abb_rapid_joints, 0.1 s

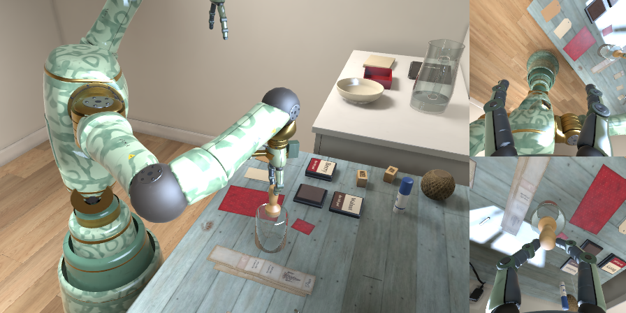R joints 92 82 -68 105 93 -105 -54, 357 -360 156, 0 0 -100, 20 98 0, 14, tips 0 -13 96, 0 12 96. L joints 157 1 -112 63 -31 102 -32, 355 -51 387, 0 0 -100, 0 -100 0, 83, tips 0 50 96, 0 -49 97. Torso joints 247. Camera 75 -867 596, 31 78 -54, 93 -37 0
T_ROB_R: MoveAbsJ [92.1,81.6,-67.9,105.5,93.2,-105.2,-54.2], vmax, fine, tool0;
T_ROB_R: g_MoveTo 14.2;
T_ROB_R: Set_thumb [0.0,-12.6,96.1];
T_ROB_R: Set_index [0.0,12.5,96.4];
T_ROB_L: MoveAbsJ [156.6,0.7,-111.5,63.2,-30.8,102.4,-32.4], vmax, fine, tool0;
T_ROB_L: g_MoveTo 83.2;
T_ROB_L: Set_thumb [0.0,49.7,96.4];
T_ROB_L: Set_index [0.0,-49.3,96.7];
Set_torso [247.1];

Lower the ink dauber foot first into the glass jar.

T_ROB_R: MoveAbsJ [88.6,82.8,-69.5,106.8,91.8,-100.4,-54.4], vmax, fine, tool0;
T_ROB_R: g_MoveTo 0.4;
T_ROB_R: Set_thumb [0.0,-1.5,91.4];
T_ROB_R: Set_index [0.0,-3.0,89.0];
